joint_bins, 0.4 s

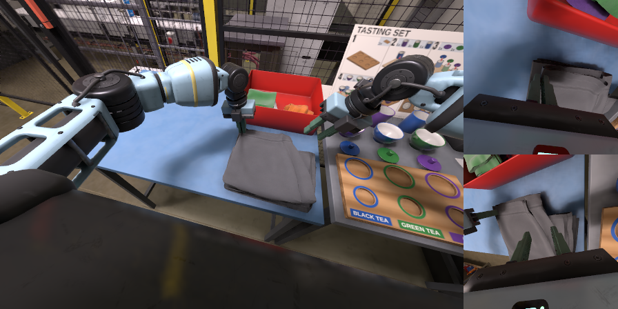R joints 125 41 -99 95 -78 64 -129, 564 -146 158, 13 35 -93, 3 -94 -35, 40. L joints 111 17 -94 63 95 -75 44, 621 87 58, 0 -19 -98, 0 -98 19, 5. Torso joints 408. Base. Head 14 54. Camera 183 18 503, 56 14 -81, 25 -97 0

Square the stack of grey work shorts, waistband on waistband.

128 128 128 128 128 128 128 94 129 129 126 128 125 125 128 15 128 128 128 128 128 128
